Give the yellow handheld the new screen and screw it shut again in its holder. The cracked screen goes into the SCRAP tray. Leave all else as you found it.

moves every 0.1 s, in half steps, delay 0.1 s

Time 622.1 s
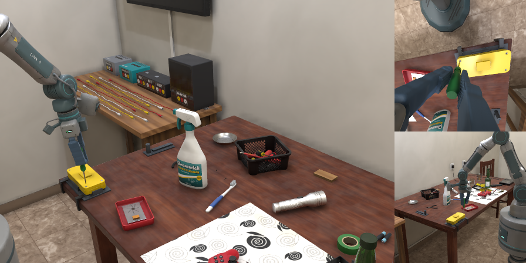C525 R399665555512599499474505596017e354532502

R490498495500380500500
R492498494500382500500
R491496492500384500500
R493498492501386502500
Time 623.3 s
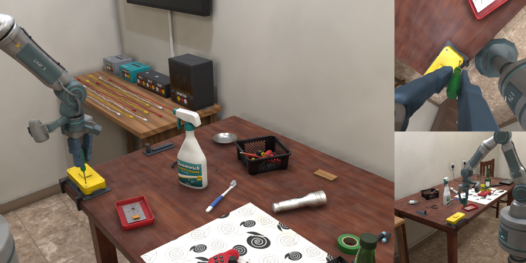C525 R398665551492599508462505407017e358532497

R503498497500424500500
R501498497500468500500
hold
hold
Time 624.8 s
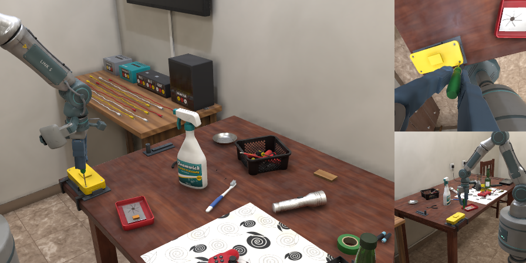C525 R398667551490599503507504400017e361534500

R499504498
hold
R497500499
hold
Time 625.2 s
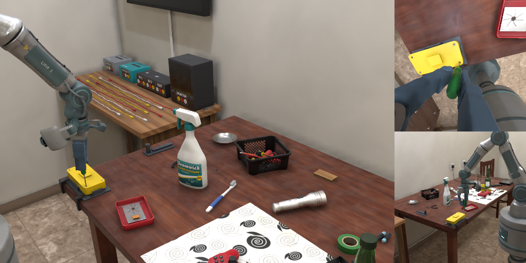C525 R398668551490599503507504400017e361534501

hold
R494500500500550500500
R490500501500600500500
R489500504500626500500
R489500506501626502500
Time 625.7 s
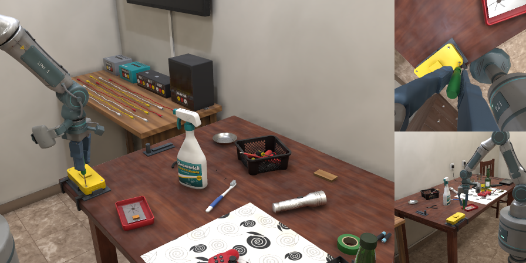C525 R397668551492599507464504407017e360533500

R492500507501624502500
R494500508501622502500
R496500508500618500500
R500500506500616500500
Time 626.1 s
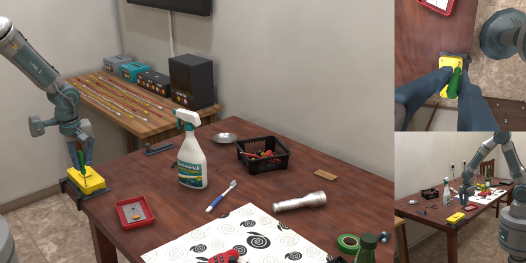C525 R396668553500599511406504467017e357532499

R500500506502616499500
R502500506503616501500
R504500505502616499500
R505500503500614500500
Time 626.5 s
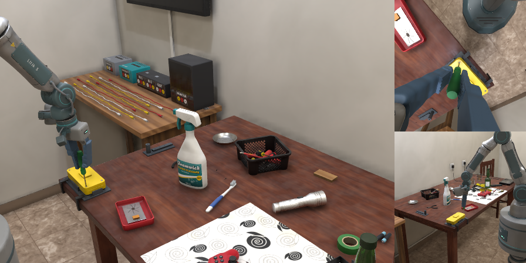C525 R397668554508599508407504536017e355532500

R507500502500616500500
R506500500502620499500
R508500498502626499500
R507500496502628499500
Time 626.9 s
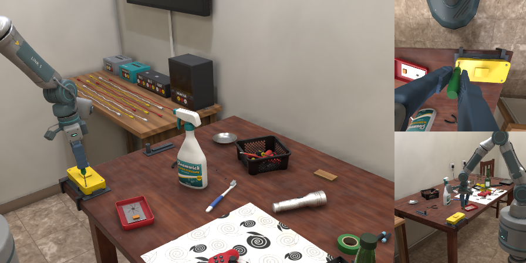C525 R399668555511599499473504596017e355533503

R506500494500626500500
R505500490499626498500
R503500489499628498500
R500500487497628499500
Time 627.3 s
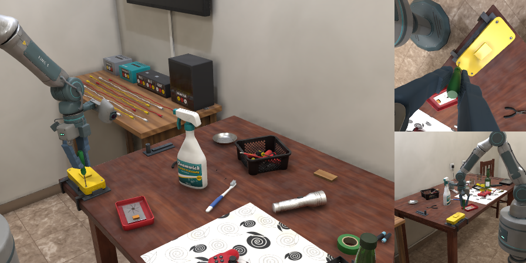C525 R400668554506599492558503581017e358535506

R500500487498626501500
R496500487498626501500
R494500487498628501500
R492500488498628501500
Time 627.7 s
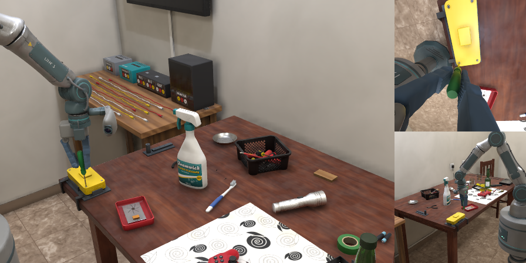C525 R401668552497600491600503506017e361536506

R492498490499604503500
R494490496499548503500
R498486501498484501500
R501484504498426501500
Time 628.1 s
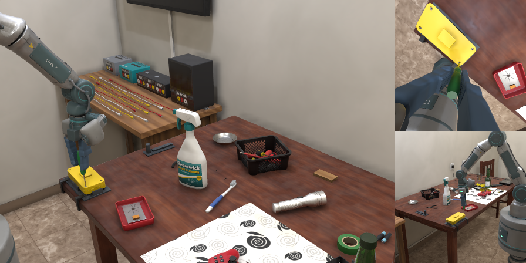C525 R400667551492599493589504454017e362536505

R502490506500392500500
R501494508500378500500
R498494507502378499500
R498492507502378499500
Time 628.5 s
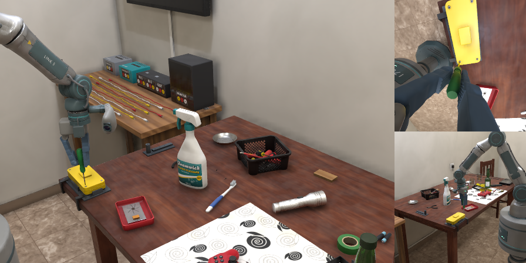C525 R400666553499599488597504526017e360536506

R496492506502376499500
R494494506502376499500
R491494505502376499500
R490496503500376500500
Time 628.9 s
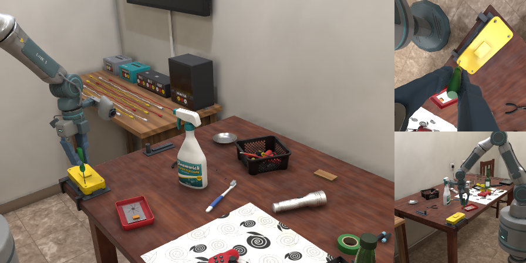C525 R400665554508599492543504590017e356534505

R490498501500376500500
R489498499501376502500
R489496497501378502500
R490496495500380500500
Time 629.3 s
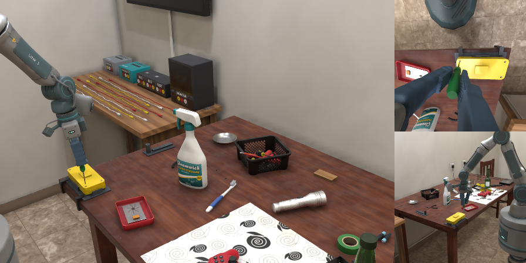C525 R398665555511599501458504591017e354532501

R492496494500382500500
R493498492501384502500
R493498492501386502500
R495498491500386500500
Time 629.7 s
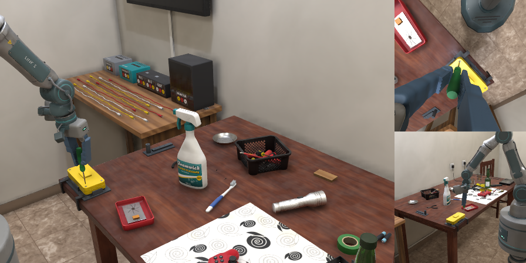C525 R397665554507599509405503531017e353530498

R495496491500386500500
R497498490500382500500
R501498489500378500500
R503498491500376500500
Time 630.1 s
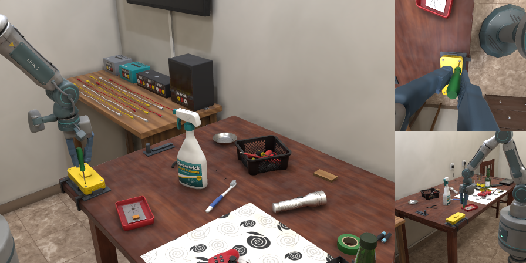C525 R396665552498599512412504452017e355531496

R503498491499376498500
R504498492499376498500
R504496494499378498500
R504498494500414500500
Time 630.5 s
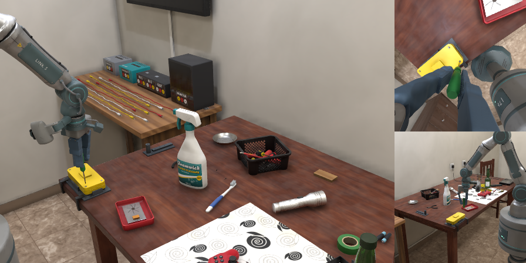C525 R397665551490599506480504402017e358532498

R501498496500462500500
R499496498499492498500
R497496499
hold
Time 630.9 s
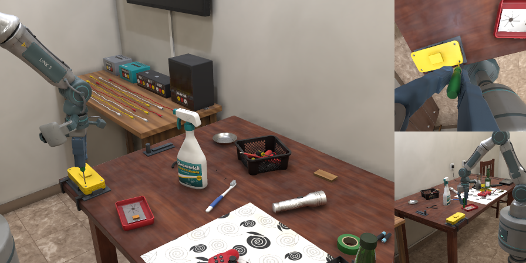C525 R398665551490599503508504400017e360533500

hold
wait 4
R497504499500498500500
R497512499
R497512499
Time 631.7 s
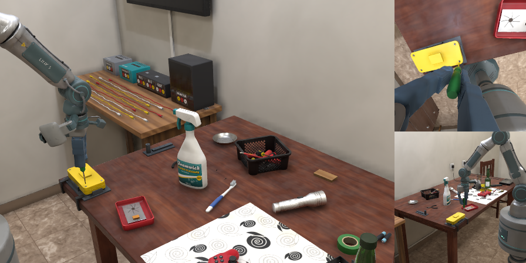C525 R398665551490599503508503400017e360533500

R497508499
R497504499
R497504499
hold
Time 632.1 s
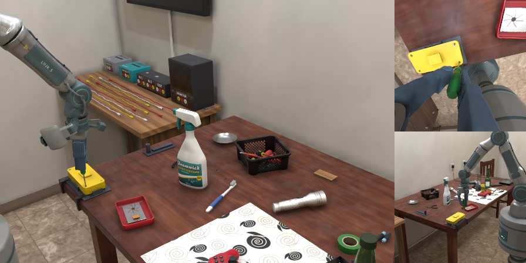C525 R398668551490599502509503400017e361534501

hold
R494500500500550500500
R490500503500600500500
R489500506500626500500
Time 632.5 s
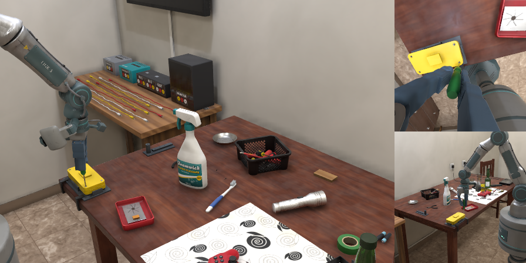C525 R398668551490599503498503400017e361534501

R492500507500626500500
R494500508501626502500
R496500508503626501500
R498500507503622501500
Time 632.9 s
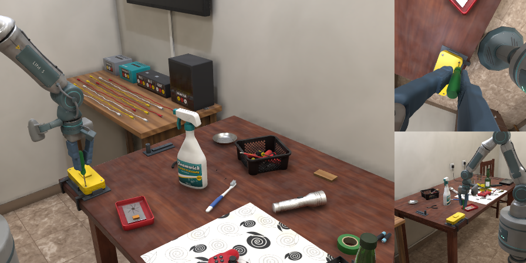C525 R396668552497600509422503438017e358532499

R498500507502618499500
R501500508500616500500
R502500508500616500500
R504500505502616499500
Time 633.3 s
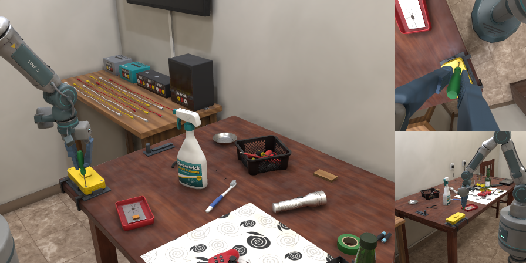C525 R397668554505599509402503517017e355532500

R505500503502616499500
R506500500502616499500
R508500499500620500500
R508500498502624499500
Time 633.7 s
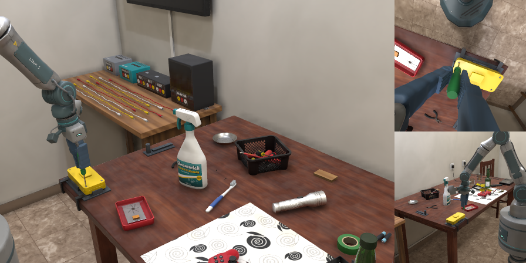C525 R398668555510599503445503583017e355532502

R507500496502628499500
R506500494499628498500
R506500492500628500500
R503500491500626500500
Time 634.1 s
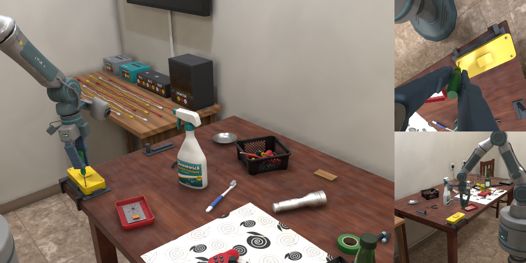C525 R400668555508599494529503596017e357534505

R501500489499626498500
R498500488497626499500
R496500489498628501500
R494500487500628500500
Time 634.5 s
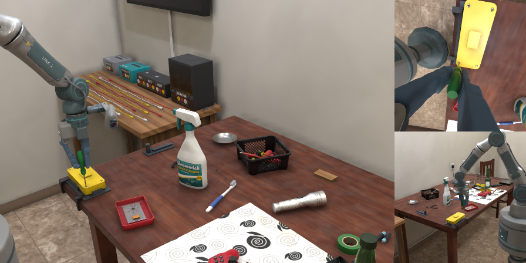C525 R401668553501599490592503538017e360536507

R492500488498626501500
R493496492498598501500
R494490496499542503500
R498484501498478501500
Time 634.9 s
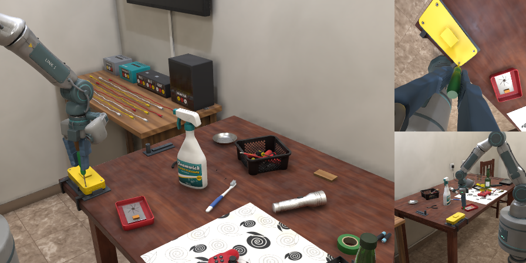C525 R400668551494600493593503463017e362536505

R501484504500422500500
R502490506500390500500
R502494506500378500500
R498494507502376499500
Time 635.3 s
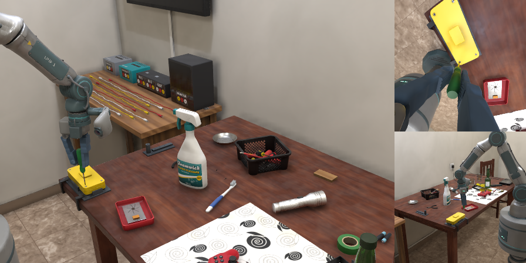C525 R400666552496599490600503497017e360535505

R496494508502376499500
R496494506502378499500
R494494506502378499500
R491494505502376499500
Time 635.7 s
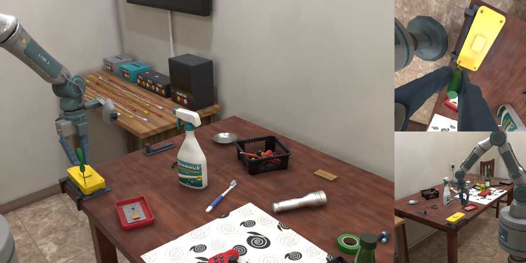C525 R400665554506599491567503574017e357534505

R490494503502376499500
R490496501500376500500
R489498499500376500500
R489498497501378502500
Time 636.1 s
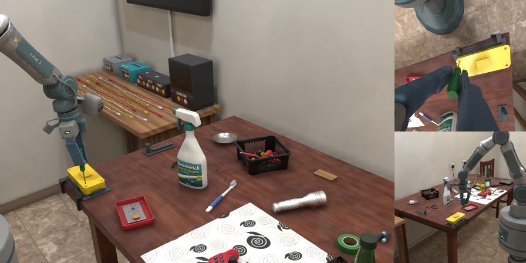C525 R399665555511599498497502600017e354532502

R490498495501380502500
R492496494500380500500
R491498492500380500500
R493498492500382500500
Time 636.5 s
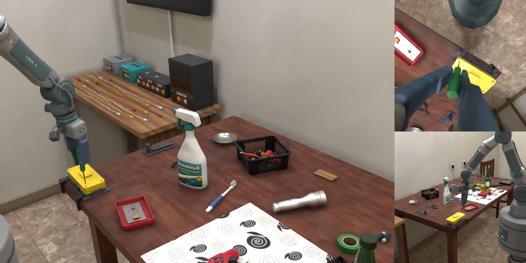C525 R397665554508599507416503554017e353531498

R497496490500382500500
R497496490500380500500
R499498490498378501500
R499498490498376501500
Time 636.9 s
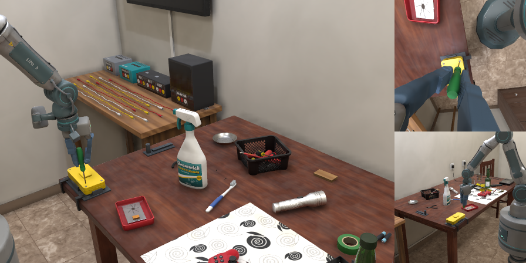C525 R396665553500599511403503475017e355530497

R501498489500376500500
R503498491500376500500
R506498494500376500500
R506498494500386500500
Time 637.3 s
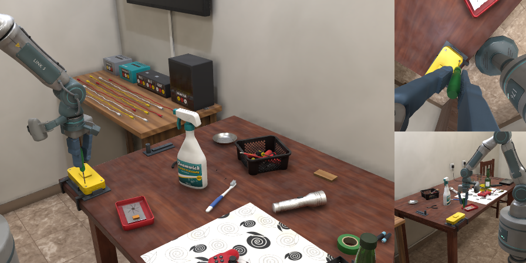C525 R397665551492599507457503410017e358532498

R503498495500428500500
R499496496501472497500
hold
hold
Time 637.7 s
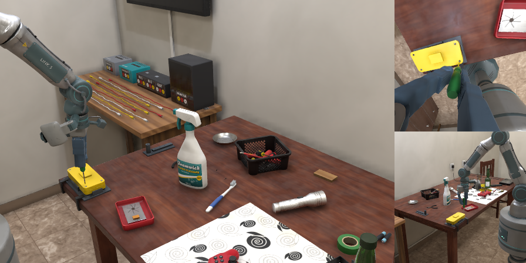C525 R398665551489599502509503400017e360533500

R500498500500500500500
hold
hold
hold
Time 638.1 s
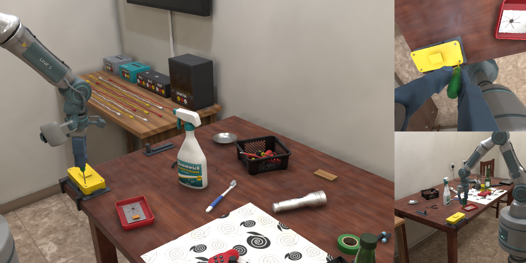C525 R398665551489599502510503401017e360533500

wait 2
R497504497
R497510497499502498500
R497512499
R497508499
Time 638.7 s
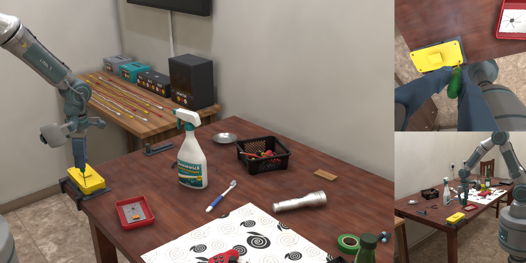C525 R398666551490599502509503400017e360533500

R497506499
R497504499
hold
hold
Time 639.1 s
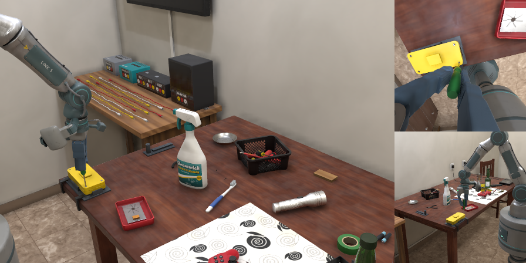C525 R398668551490600502509503400017e361534502

R494500500500548500500
R490500503500598500500
R489500504500626500500
R489500506500628500500
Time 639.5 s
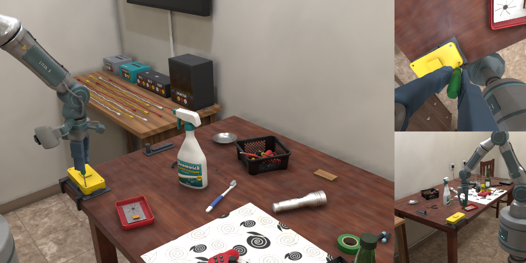C525 R397668551492600505477503403017e360533501

R492500509501626502500
R494500508501626502500
R499500509503624501500
R500500506502622499500
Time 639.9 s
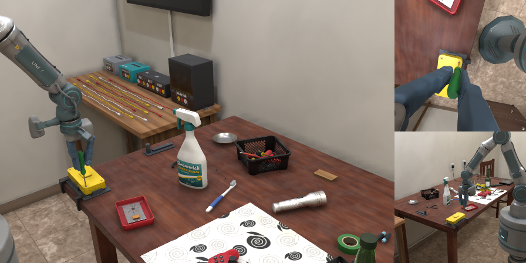C525 R396668553498600509410502456017e357532499

R502500506502620499500
R502500506500618500500
R504500505500616500500
R506500504502618499500
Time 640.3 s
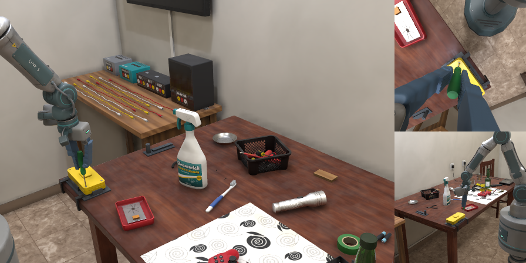C525 R397668554506600507408503538017e355532500

R507498502502622499500
R508498499502624499500
R508500498502626499500
R507500496501626497500
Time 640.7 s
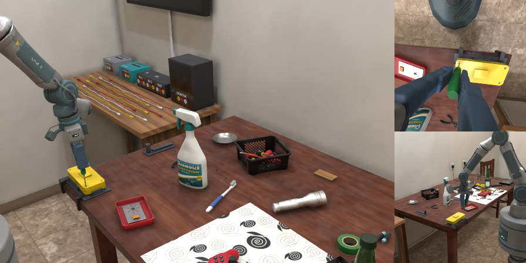C525 R399668555509600500468503595017e356533503

R506500494499626498500
R506500492499626498500
R504500488499626498500
R502500487499626498500
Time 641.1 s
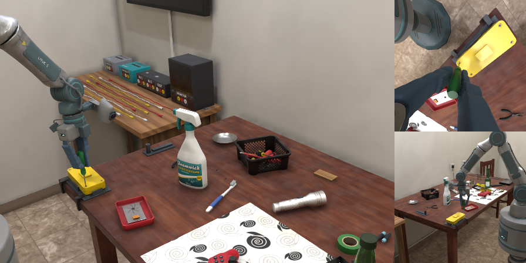C525 R400668554506600493553503585017e358535506

R498500488499626498500
R496500489499628498500
R494500489497628499500
R492498490498626501500
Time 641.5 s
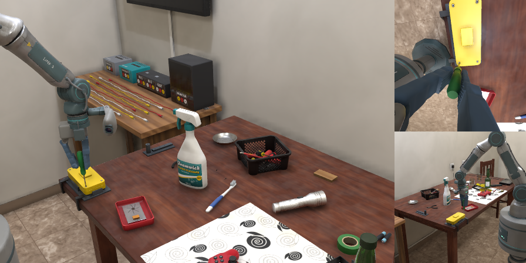C525 R400668552498600491599503512017e360536506

R493494492498588501500
R497488497500530500500
R500484500498462501500
R501486504498412501500
